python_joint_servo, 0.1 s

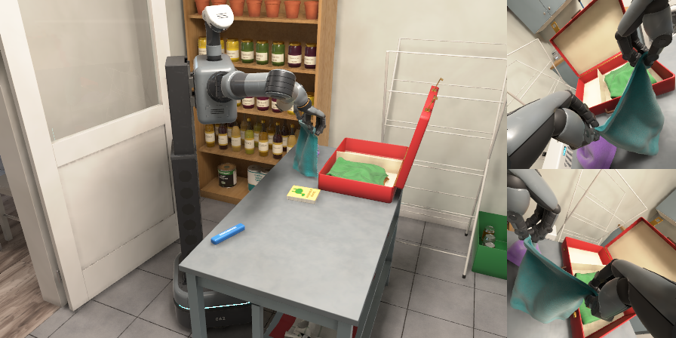R joints 89 79 -106 143 37 -55 88, 471 -105 1040, -1 -1 -100, 96 26 -1, 0, tips 18 45 120, 25 60 124, 6 58 124, -13 54 121. L joints 30 51 -49 140 25 -88 63, 459 77 1032, 0 -1 -100, -98 21 0, 0, tips 16 -39 124, 24 -56 125, 6 -51 125, -13 -47 121. Torso joints 733. Base. Camera -27 -1876 1748, 11 89 -44, 99 -13 -2
right.servo_j([1.552, 1.384, -1.848, 2.490, 0.649, -0.955, 1.533])
right.gripper.move(0.000)
right.move_thumb(0.018, 0.045, 0.120)
right.move_index(0.025, 0.060, 0.124)
right.move_middle(0.006, 0.058, 0.124)
right.move_ring(-0.013, 0.054, 0.121)
left.servo_j([0.520, 0.897, -0.854, 2.442, 0.436, -1.535, 1.103])
left.gripper.move(0.000)
left.move_thumb(0.016, -0.039, 0.124)
left.move_index(0.024, -0.056, 0.125)
left.move_middle(0.006, -0.051, 0.125)
left.move_ring(-0.013, -0.047, 0.121)
torso.move(0.733)
base.move(0.000, 0.000, 0.000)

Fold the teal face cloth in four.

right.servo_j([1.595, 1.414, -1.819, 2.498, 0.736, -0.963, 1.492])
right.move_thumb(0.021, 0.064, 0.111)
right.move_index(0.024, 0.043, 0.118)
right.move_middle(0.006, 0.050, 0.120)
left.servo_j([0.569, 0.879, -0.818, 2.434, 0.500, -1.572, 1.086])
left.move_thumb(0.021, -0.072, 0.108)
left.move_index(0.022, -0.038, 0.116)
left.move_middle(0.006, -0.041, 0.119)
left.move_ring(-0.013, -0.048, 0.121)
